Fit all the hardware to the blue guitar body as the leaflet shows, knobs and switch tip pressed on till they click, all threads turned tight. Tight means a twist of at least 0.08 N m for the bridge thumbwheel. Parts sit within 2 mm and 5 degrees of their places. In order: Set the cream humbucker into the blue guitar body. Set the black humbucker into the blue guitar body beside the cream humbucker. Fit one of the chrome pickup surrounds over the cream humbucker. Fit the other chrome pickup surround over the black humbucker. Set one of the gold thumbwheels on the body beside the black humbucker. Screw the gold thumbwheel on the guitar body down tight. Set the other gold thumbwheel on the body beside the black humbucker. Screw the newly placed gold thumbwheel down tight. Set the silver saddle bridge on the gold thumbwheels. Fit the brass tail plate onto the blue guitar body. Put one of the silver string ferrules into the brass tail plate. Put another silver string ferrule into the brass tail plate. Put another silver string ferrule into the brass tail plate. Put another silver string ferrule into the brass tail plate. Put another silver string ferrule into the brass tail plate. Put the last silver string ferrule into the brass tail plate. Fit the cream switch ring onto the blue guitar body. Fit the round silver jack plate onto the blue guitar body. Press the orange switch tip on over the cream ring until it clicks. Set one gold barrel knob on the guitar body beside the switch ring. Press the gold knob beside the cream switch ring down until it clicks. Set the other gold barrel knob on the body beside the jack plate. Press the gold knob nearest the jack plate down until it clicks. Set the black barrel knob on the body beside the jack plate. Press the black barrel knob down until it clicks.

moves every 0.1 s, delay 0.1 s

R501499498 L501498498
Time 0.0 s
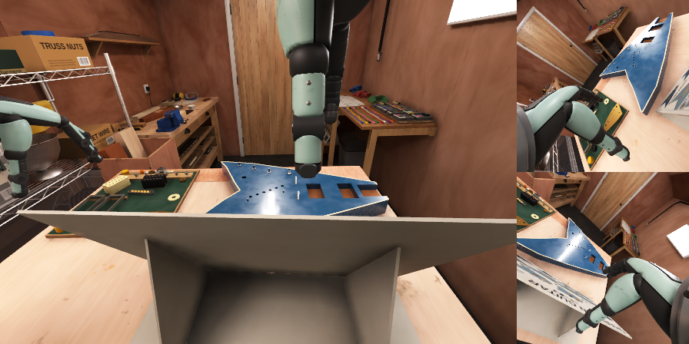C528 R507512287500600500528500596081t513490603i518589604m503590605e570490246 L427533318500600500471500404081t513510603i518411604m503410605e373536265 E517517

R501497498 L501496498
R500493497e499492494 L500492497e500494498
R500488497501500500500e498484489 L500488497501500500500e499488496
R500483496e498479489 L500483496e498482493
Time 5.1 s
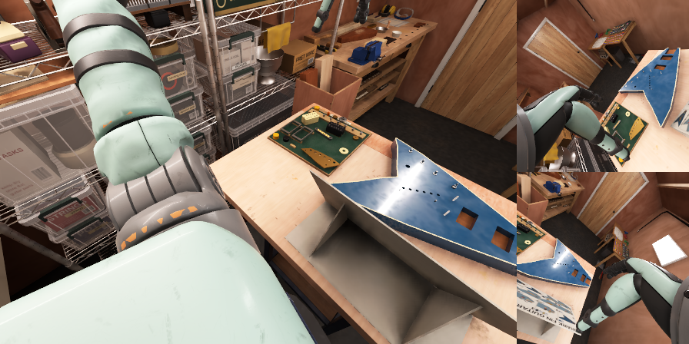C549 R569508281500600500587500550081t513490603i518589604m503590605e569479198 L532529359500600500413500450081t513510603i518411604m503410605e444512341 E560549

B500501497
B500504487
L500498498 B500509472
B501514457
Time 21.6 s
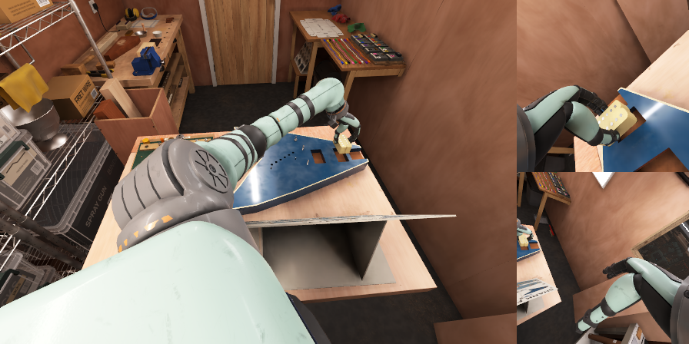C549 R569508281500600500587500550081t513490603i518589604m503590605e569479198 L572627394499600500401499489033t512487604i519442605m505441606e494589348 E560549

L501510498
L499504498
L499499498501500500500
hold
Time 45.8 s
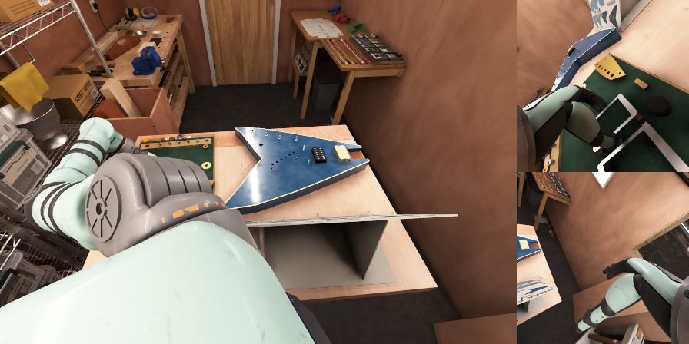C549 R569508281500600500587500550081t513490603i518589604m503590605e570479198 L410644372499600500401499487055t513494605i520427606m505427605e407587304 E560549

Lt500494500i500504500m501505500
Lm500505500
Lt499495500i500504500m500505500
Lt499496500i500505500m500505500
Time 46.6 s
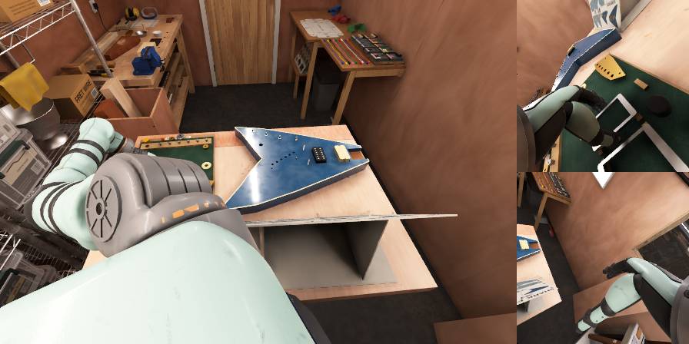C549 R569508281500600500587500550081t513490603i518589604m503590605e570479198 L410644372499600500401499487046t513491605i520433605m506433605e407587304 E560549

Lt501476495i499510499m499511497
Lt501478496
Lt501478496i499512499m499513497
Lm500513497
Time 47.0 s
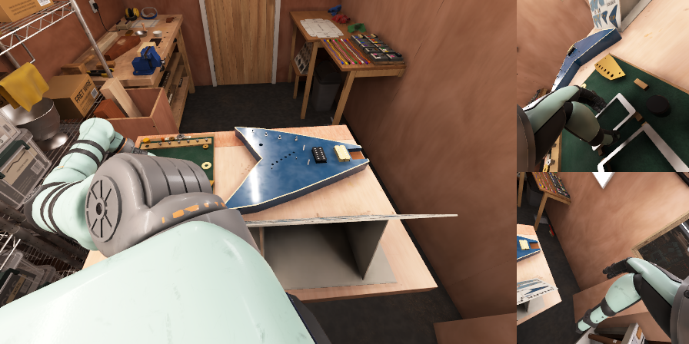C549 R569508281500600500587500550081t513490603i518589604m503590605e570479198 L410644372499600500401499487042t513488604i520433605m505433605e407587304 E560549

L501495499
L501490499
L502479499
L504468500
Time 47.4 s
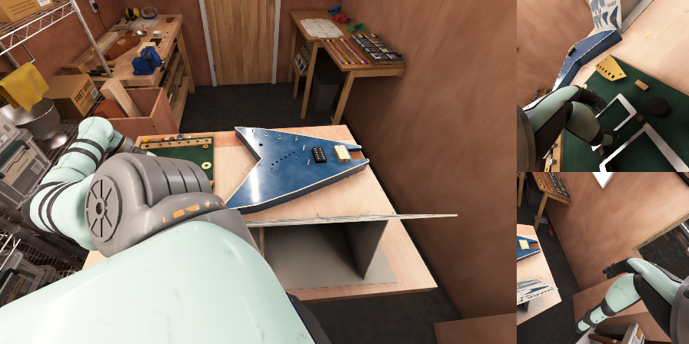C549 R569508281500600500587500550081t513490603i518589604m503590605e570479198 L410641371500600500401499487042t513488605i520434605m505434605e405585303 E560549

L514465501
L526469502
L540481505
L551492507
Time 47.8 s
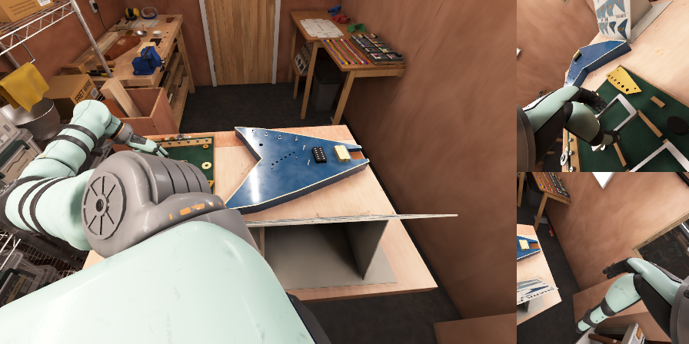C549 R569508281500600500587500550081t513490603i518589604m503590605e570479198 L418628373499600500401499487042t513488605i520434605m505434605e403579301 E560549

L555497507500501499500e508511509
L556498507e510512512
L556498507e510510515
L555498507e511509518
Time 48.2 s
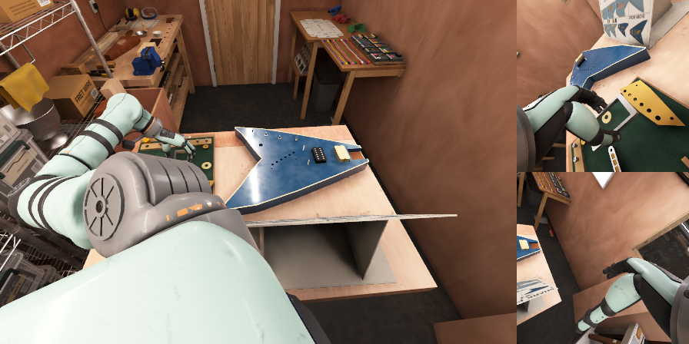C549 R569508281500600500587500550081t513490603i518589604m503590605e570479198 L441628376499600500401499488042t513488605i520434605m505434605e406584306 E560549

L555498507
L555497507
L556498506
L556499507500501500500
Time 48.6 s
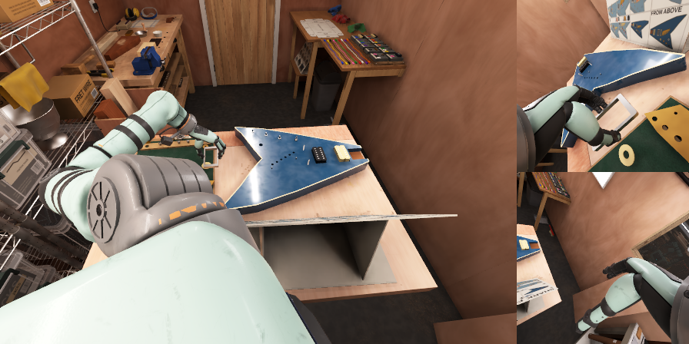C549 R569508281500600500587500550081t513490603i518589604m503590605e570479198 L465627379499600499401499488042t513488605i520434605m505434605e412586316 E560549

L555498507e523508528
L555498507
L555498507501500499500
L555499507
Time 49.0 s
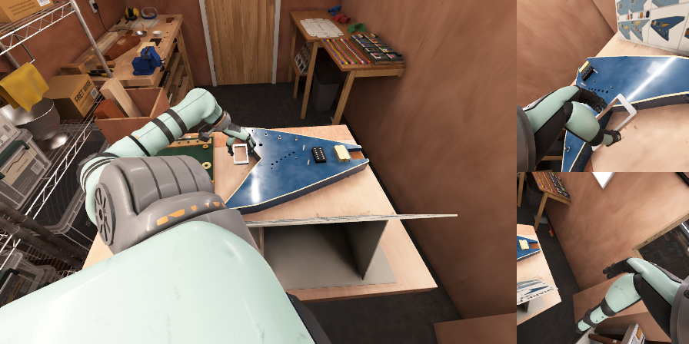C549 R569508281500600500587500550081t513490603i518589604m503590605e570479198 L489627382499600499401499489042t513488605i520434605m505434605e422588328 E560549

L555499506
L555499506e538507525
L554499507500501499500e541508523
L554499507e544507521
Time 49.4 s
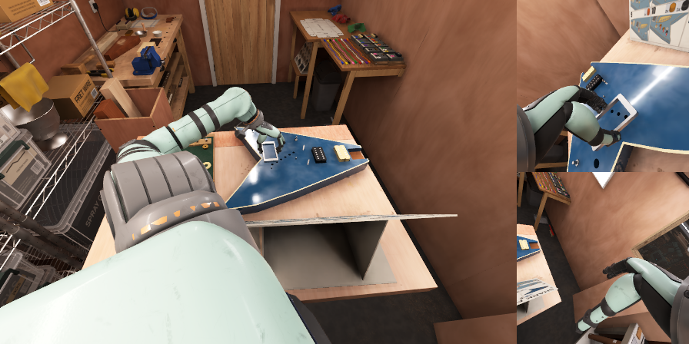C549 R569508281500600500587500550081t513490603i518589604m503590605e570479198 L513628386499600499401499489042t513488605i520434605m505434605e438591339 E560549

L555499507e546507519
L555499506e548505516
L554500506e550505513
L554499506501501500500e552503509
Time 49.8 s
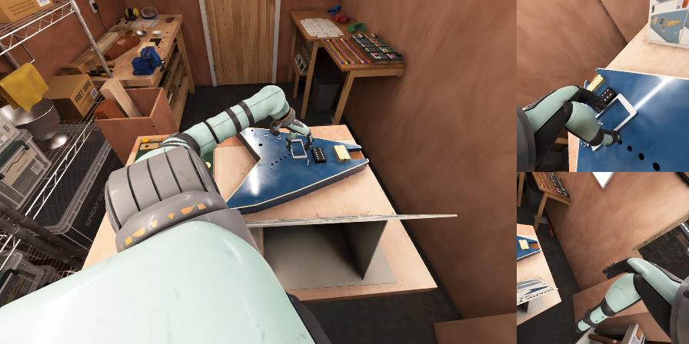C549 R569508281500600500587500550081t513490603i518589604m503590605e569479198 L537628389499600499401499490042t513488605i520434605m505434605e459593347 E560549

L553499506
L552499506
L547500505
L541500504
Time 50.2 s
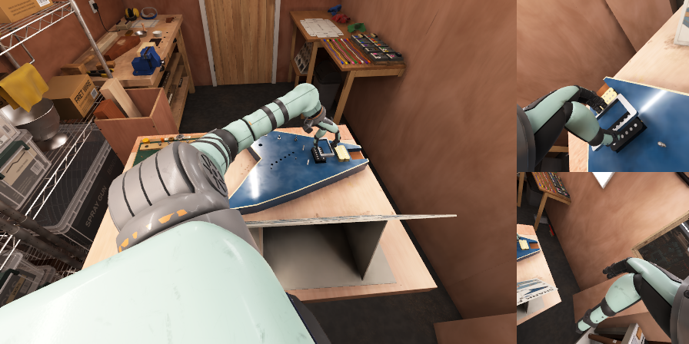C549 R569508281500600500587500550081t513490603i518589604m503590605e569479198 L559629392499600499400499491042t513488605i520434605m505434605e481591349 E560549

L532504502
L523508501
L512510500
L504509499
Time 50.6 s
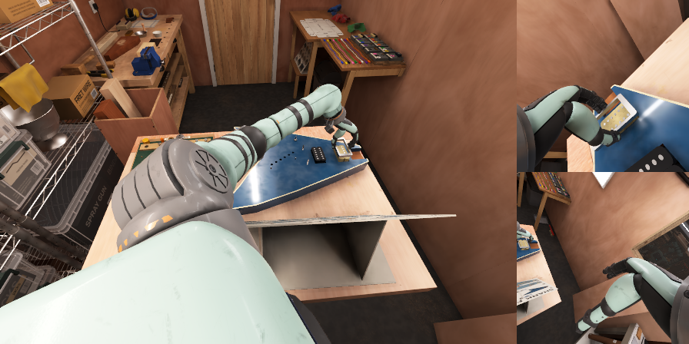C549 R569508281500600500587500550081t513490603i518589604m503590605e569479198 L572632394499600499400499491042t513488605i520434605m505434605e493590348 E560549

hold
L499500499
hold
hold
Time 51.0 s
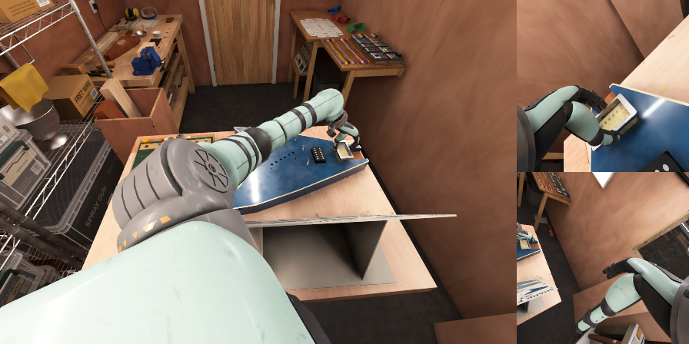C549 R569508281500600500587500550081t513490603i518589604m503590605e569479198 L573634394499600499400499490042t513488605i520434605m505434605e494590347 E560549

hold
hold
L498497498
hold
hold
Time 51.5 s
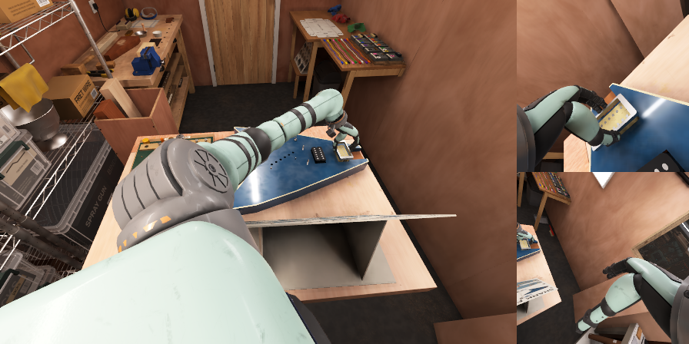C549 R569508281500600500587500550081t513490603i518589604m503590605e569479198 L572634394499600499400499490042t513488605i520434605m505434605e493590347 E560549

L499498498
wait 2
L500498498
L500498496499501500500
L500498496
